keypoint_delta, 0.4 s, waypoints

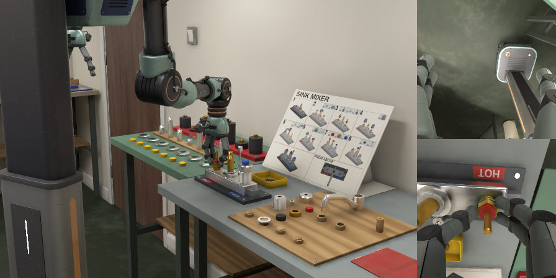R 27 466 1591, 1 100 0, -63 0 77, 20, tips 0 -19 145, 12 18 147, -12 18 147. L -475 209 1870, 0 100 0, 87 0 -50, 126, tips 0 75 145, 12 -74 147, -12 -74 147. Base. Camera 531, 0 24 97, 100 0 0

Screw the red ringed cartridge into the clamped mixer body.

R500500500484499513515500486t500530484i500475489m500477489 L500500500 B500500500
